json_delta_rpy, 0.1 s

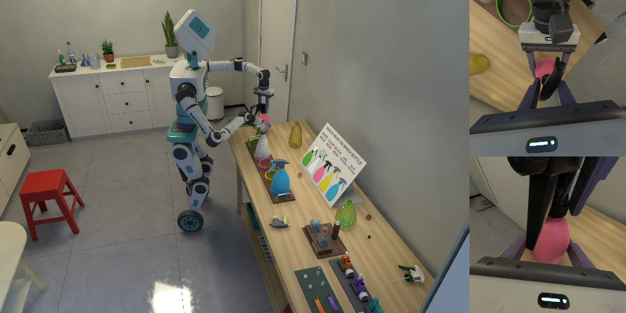R 536 25 56, 53 64 -56, 77 -63 0, 87. L 528 14 164, 0 1 -100, -87 49 0, 40. Base. Camera 466 -2089 1239, -6 82 -57, 100 6 -2

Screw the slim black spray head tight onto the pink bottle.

{"right": {"grip": 0.63}, "left": {"position": {"x": 0.7, "y": -0.2, "z": 0.1}, "rotation": {"roll": 0.0, "pitch": 0.1, "yaw": 12.1}}}
